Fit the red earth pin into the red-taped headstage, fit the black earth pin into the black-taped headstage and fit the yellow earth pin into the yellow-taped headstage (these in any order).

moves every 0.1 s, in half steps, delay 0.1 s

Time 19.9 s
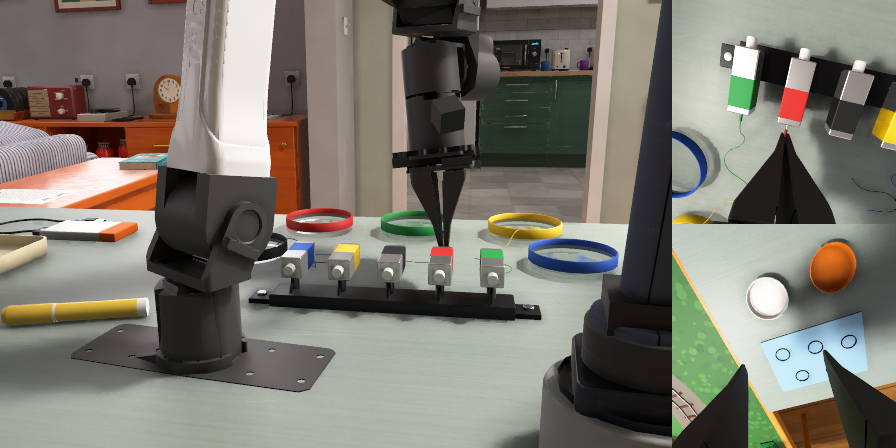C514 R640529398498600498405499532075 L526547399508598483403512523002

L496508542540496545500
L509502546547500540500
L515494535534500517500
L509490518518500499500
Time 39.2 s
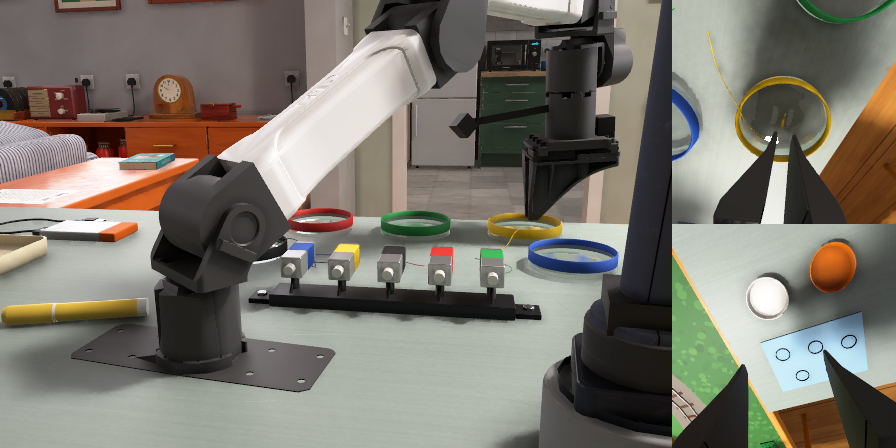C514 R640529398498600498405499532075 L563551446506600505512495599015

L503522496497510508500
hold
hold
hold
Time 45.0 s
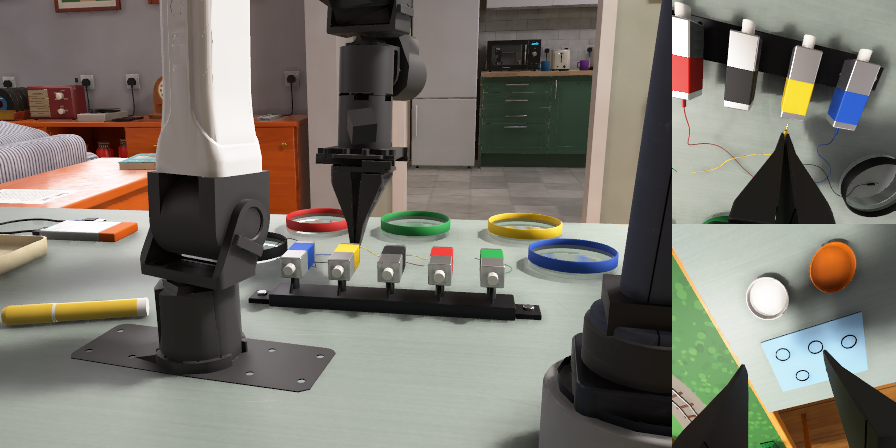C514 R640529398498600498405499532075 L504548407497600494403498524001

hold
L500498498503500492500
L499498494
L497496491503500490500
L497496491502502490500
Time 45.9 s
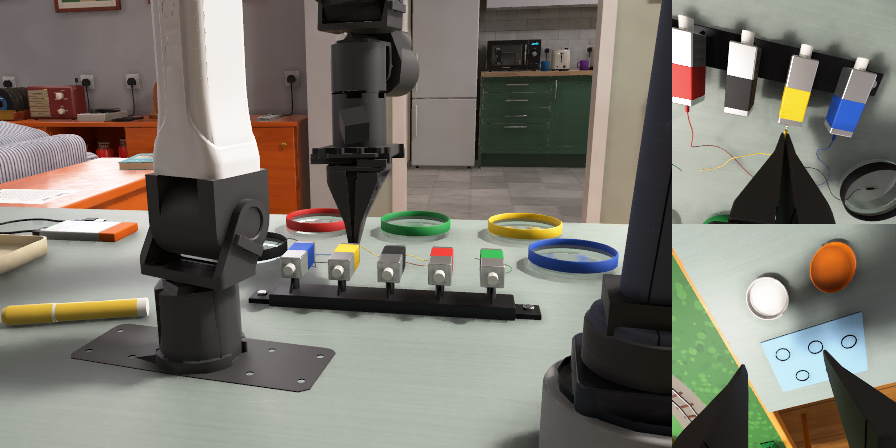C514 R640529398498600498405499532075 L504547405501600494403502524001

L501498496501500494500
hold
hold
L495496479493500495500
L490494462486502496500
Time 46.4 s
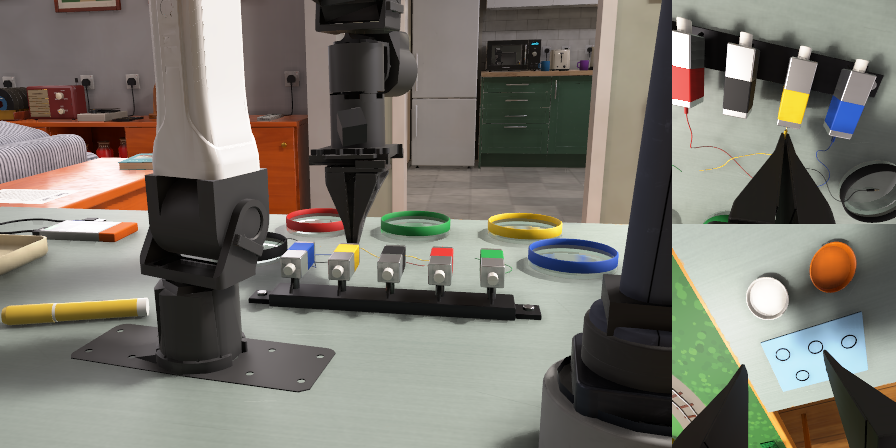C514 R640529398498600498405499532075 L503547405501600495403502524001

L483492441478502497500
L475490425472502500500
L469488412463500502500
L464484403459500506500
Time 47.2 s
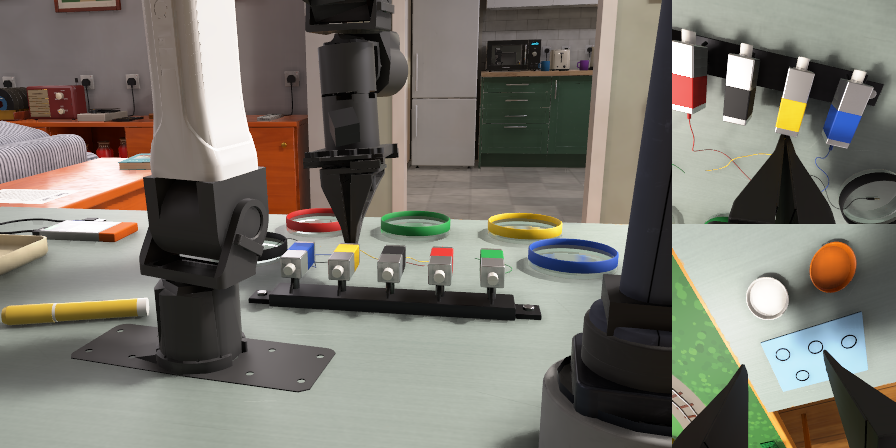C514 R640529398498600498405499532075 L503547403505600493403507523001

L472492431471502508500
L481498455481502505500
L493502481493500503500
L501506504502500498500
L505504517509500497500
L507504523511498496500
L507504523
L507502521511500496500
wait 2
L504502511507500497500
L501502504502500498514
L500502502
hold
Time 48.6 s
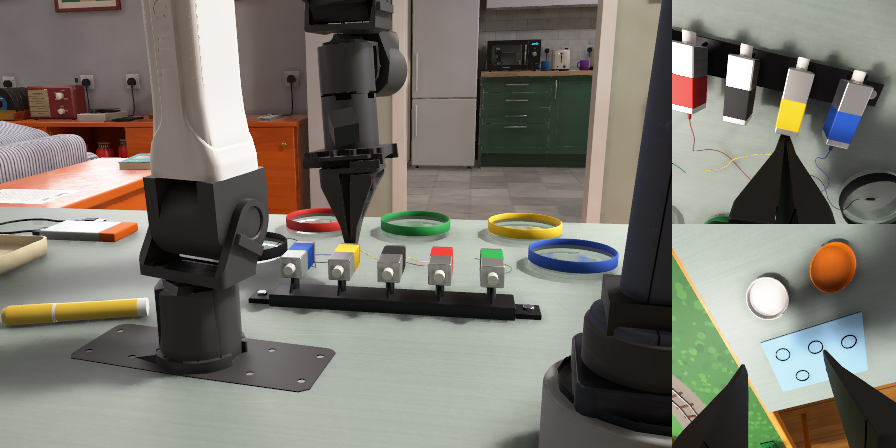C514 R640529398498600498405499532075 L503548404506600494403507523015

L500502500500500500500
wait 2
L490482502498508502500
L476466509495520503500
L462458526499546504500
L446462548506572503500
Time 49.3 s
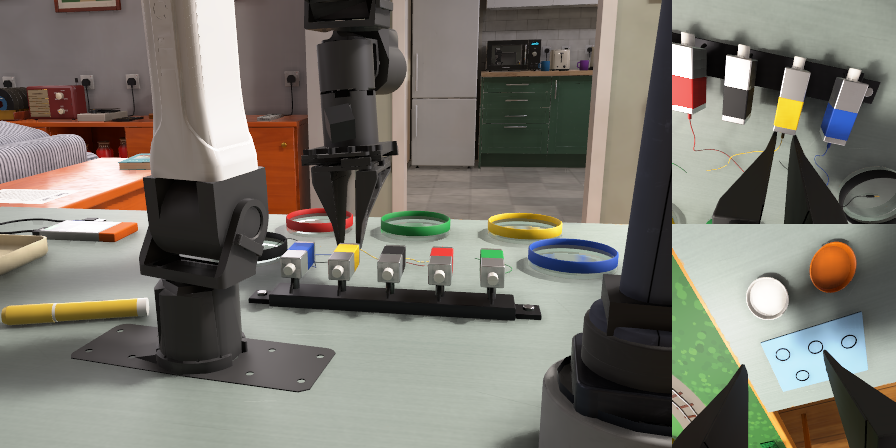C514 R640529398498600498405499532075 L502545405505600493404507528015

L428476562508598503500
L413490566508618503500
L408496573507630505500
L411496579507632505500
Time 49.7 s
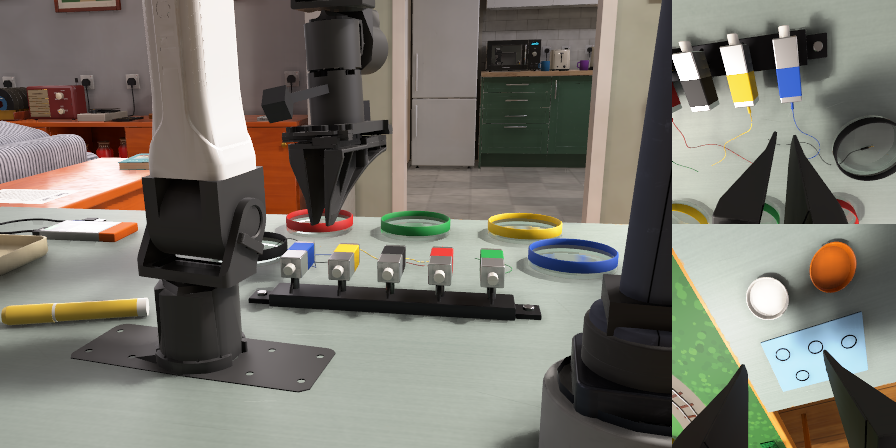C514 R640529398498600498405499532075 L492542413503600496424505565015

L421494579507624505500
L430492574505612505500
L443492566505594505500
L454492560505580505500
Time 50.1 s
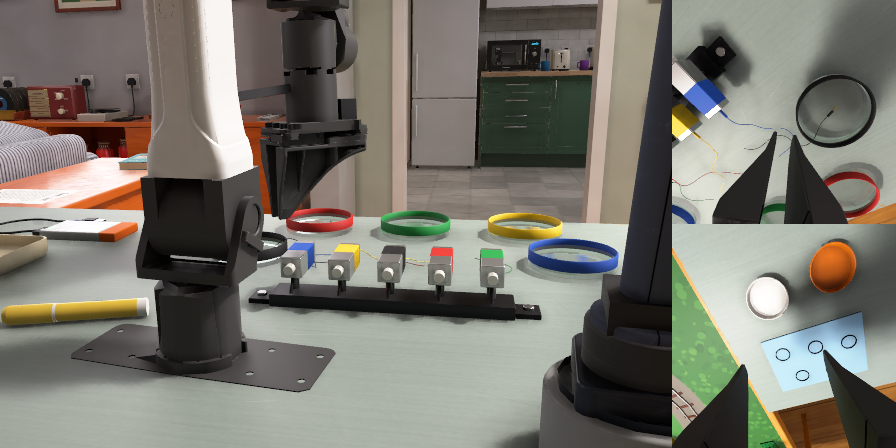C514 R640529398498600498405499532075 L483542421501600499459501591015

L465494557507568505500
L471498556507560505500
L477514547508546503500
L480530535506534503500
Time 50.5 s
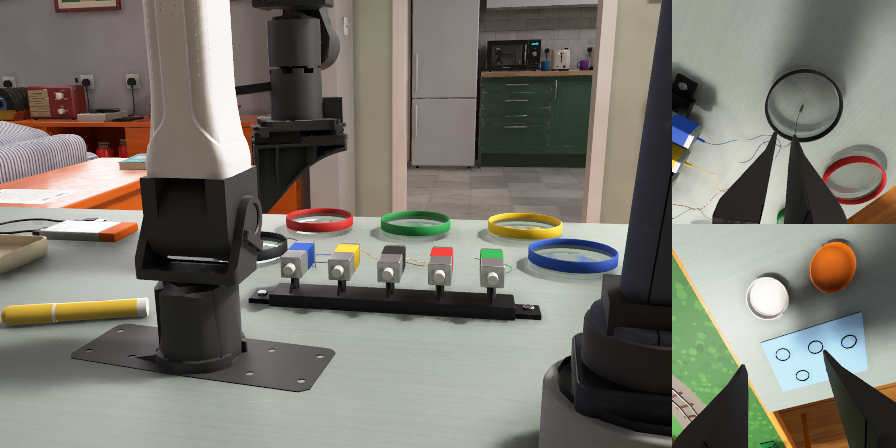C514 R640529398498600498405499532075 L477541427499600501490499600015

L486540522502522502500
L489546508
L492538501
hold
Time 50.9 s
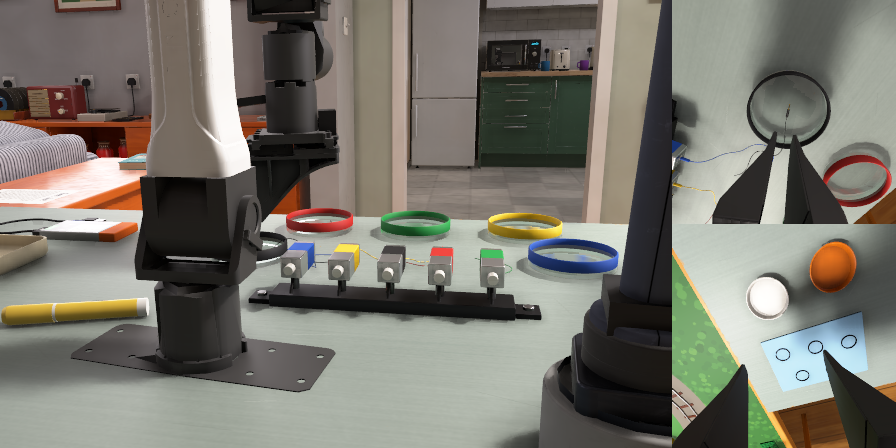C514 R640529398498600498405499532075 L476545429499600502498498600015

L493514505500502502500
hold
hold
L491516503500498502500
L491524505502496502500
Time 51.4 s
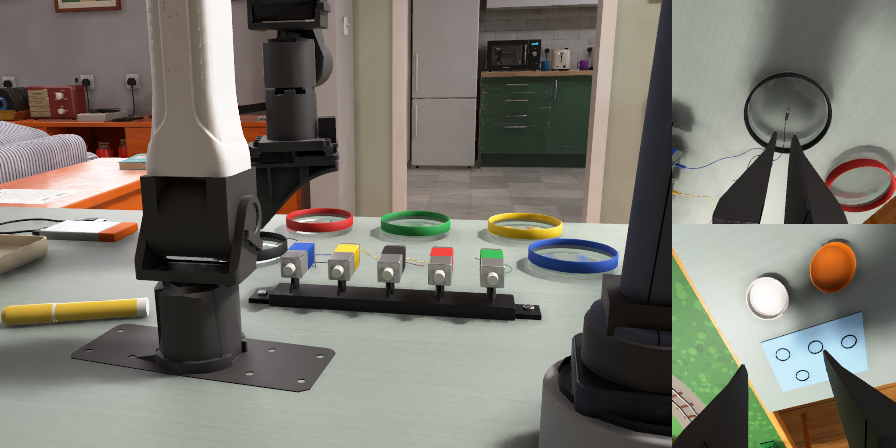C514 R640529398498600498405499532075 L476547430499600502499498600015

L487532504502492502500
L486536500499492504500
L486536498
L486532496497492504500
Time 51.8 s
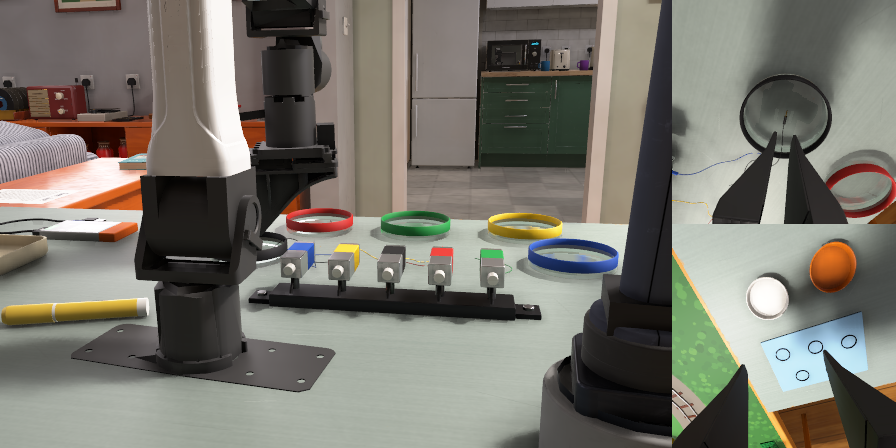C514 R640529398498600498405499532075 L475549430499600503498497600015

L489528494
L489524494
hold
hold
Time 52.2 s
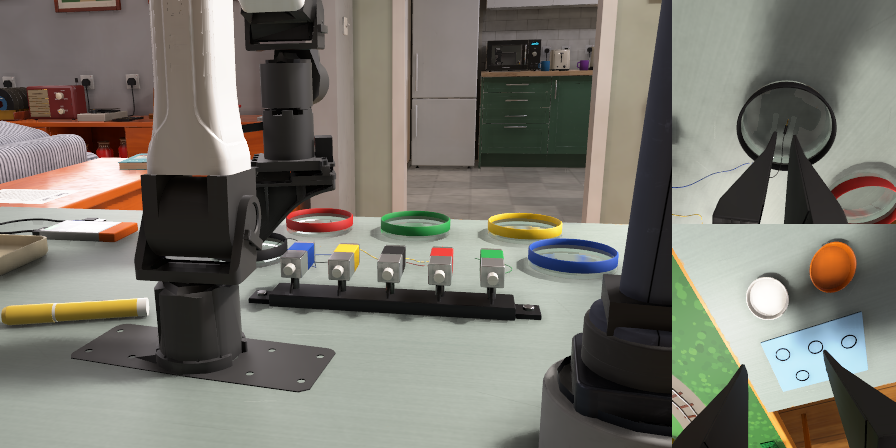C514 R640529398498600498405499532075 L475552430498600502496498600015

hold
hold
L501512496498496500500
L507514497499496496500
L507516497
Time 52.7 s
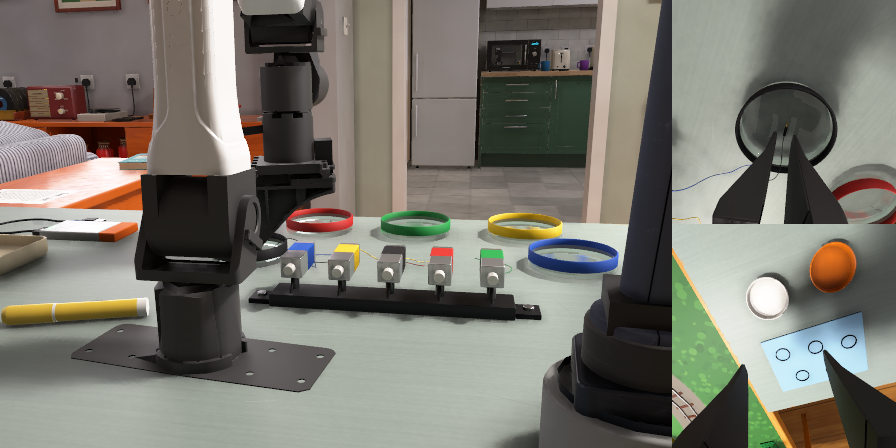C514 R640529398498600498405499532075 L475553430499600503496497600015

L505518497
L501520494
L497520491
L497520491496496499500
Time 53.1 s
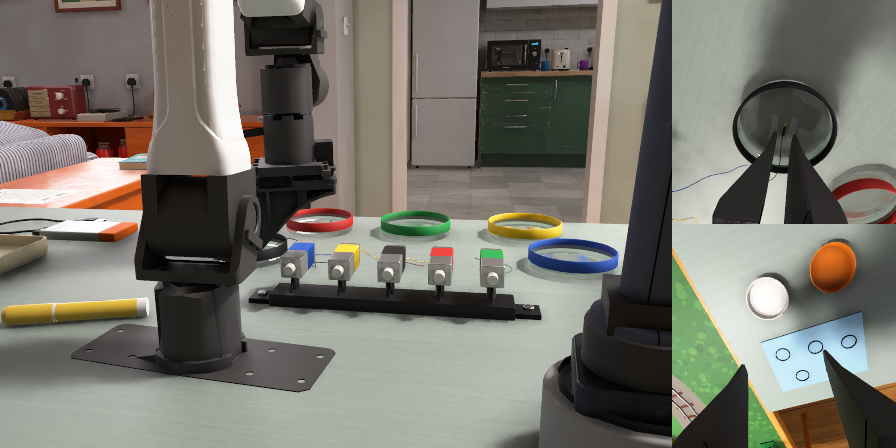C514 R640529398498600498405499532075 L475554430500600503496497600015

L497520491
L497518493
L497516493496496499500
L497516493496496499485
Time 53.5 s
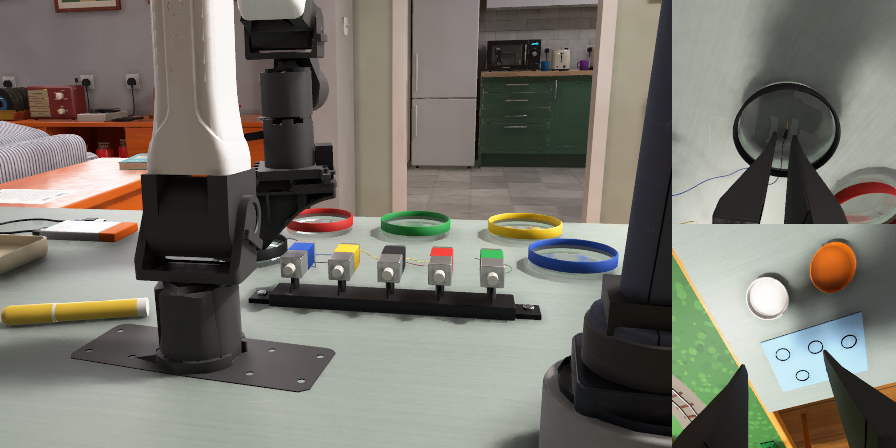C514 R640529398498600498405499532075 L475554430500600503496497600015

hold
hold
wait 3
L495482479494490499500
L497450467492482501500
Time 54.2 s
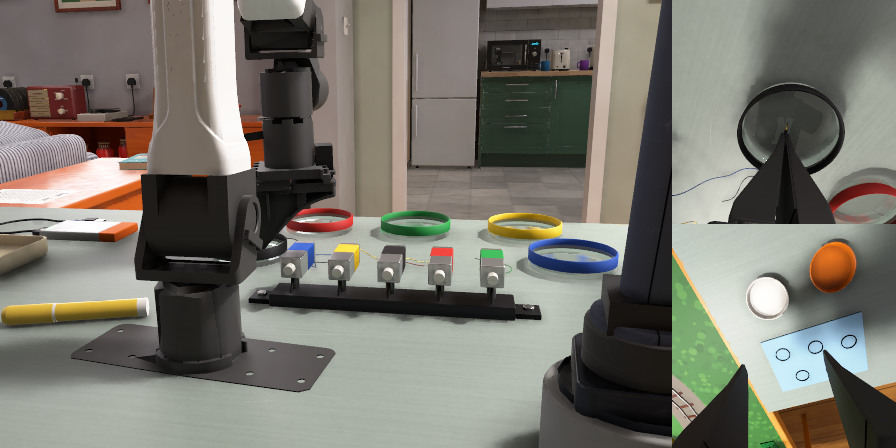C514 R640529398498600498405499532075 L475554430500600503496497600001

L508424463495460505500
L525410467500438510500
L553428472506416515500
L576462463504398517500
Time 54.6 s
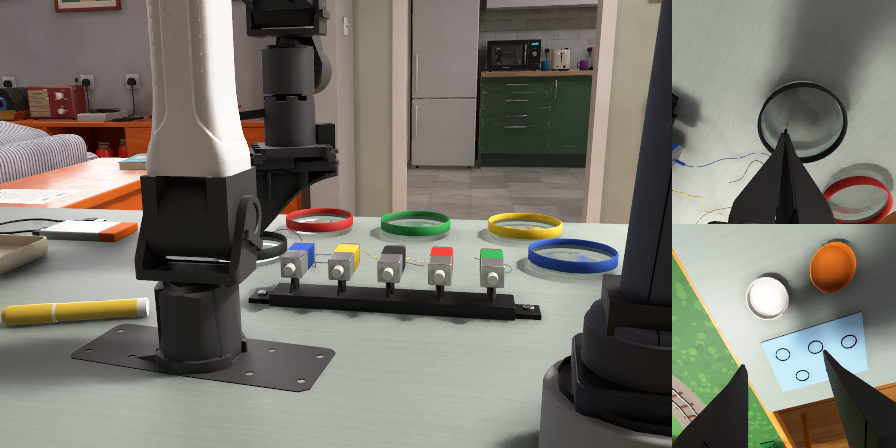C514 R640529398498600498405499532075 L478545427497600502478498597001

L591488449503384519500
L600504442505376519500
L608504442511374518500
L614500445518376517500
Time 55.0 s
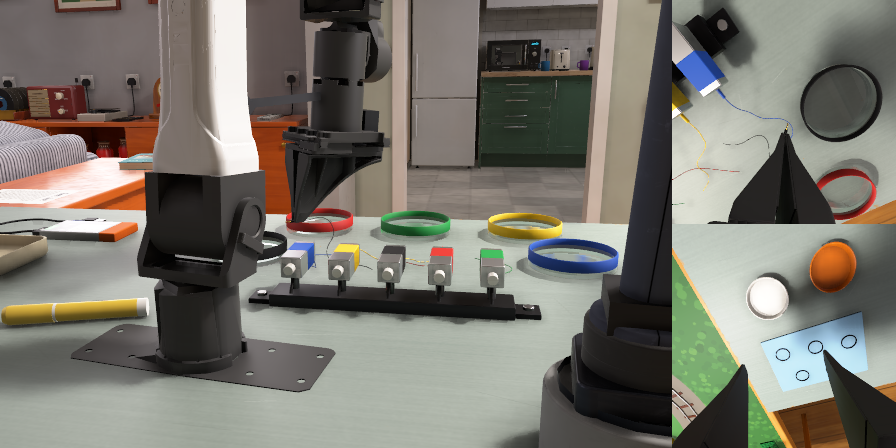C514 R640529398498600498405499532075 L491544421491600500442494581001

L614498453522384514500
L610500458524394512500
L597504464521412507500
L581508470518430503500
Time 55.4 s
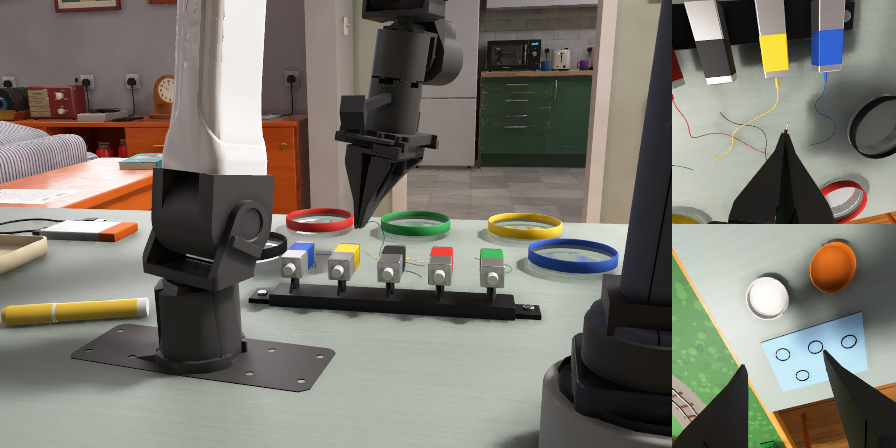C514 R640529398498600498405499532075 L508544414485599503413485547001

L563510471513450492500
L547510473509468481500
L523510479505482481500
L503506480501492482500
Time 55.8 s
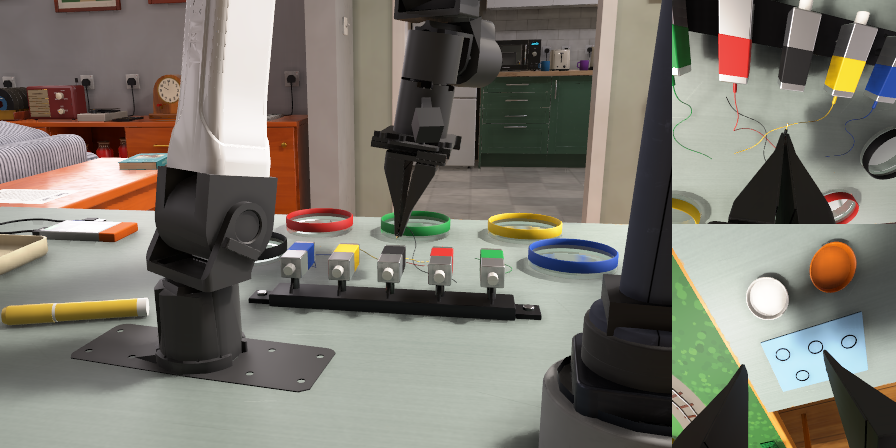C514 R640529398498600498405499532075 L516546409487599505404486525001

L498498488500496484500
L499496492500498486500
L499498496
hold
